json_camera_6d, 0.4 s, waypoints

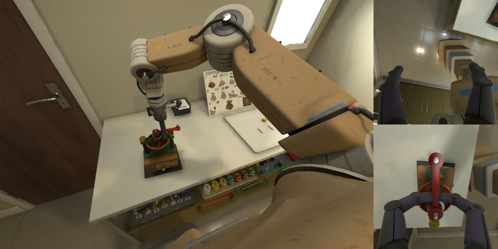R -95 34 562, 5 74 67, 29 63 -72, 8, tips 0 -13 129, 0 12 130. L -415 123 88, 0 75 67, 81 -39 44, 126, tips 0 75 146, 0 -74 147. Base. Head -36 42. Camera 590, 0 -74 -67
{"right": {"position": [-0.095, 0.034, 0.562], "rotation": [0.956, -0.230, 0.180, 0.287, 0.627, -0.724], "gripper": 0.008, "thumb": [0.000, -0.013, 0.129], "index": [0.000, 0.012, 0.130]}, "left": {"position": [-0.415, 0.123, 0.088], "rotation": [-0.584, -0.542, 0.605, 0.812, -0.388, 0.436], "gripper": 0.126, "thumb": [0.000, 0.075, 0.146], "index": [0.000, -0.074, 0.147]}, "base": [0.000, 0.000, 0.000], "head": [-0.623, 0.729]}

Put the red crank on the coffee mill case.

{"right": {"position": [-0.095, 0.034, 0.562], "rotation": [0.956, -0.235, 0.174, 0.286, 0.626, -0.726], "gripper": 0.017, "thumb": [0.000, -0.018, 0.129], "index": [0.000, 0.016, 0.130]}, "left": {"position": [-0.416, 0.123, 0.088], "rotation": [-0.584, -0.543, 0.604, 0.812, -0.388, 0.436], "gripper": 0.126, "thumb": [0.000, 0.075, 0.146], "index": [0.000, -0.074, 0.147]}, "base": [0.000, 0.001, 0.000], "head": [-0.620, 0.729]}
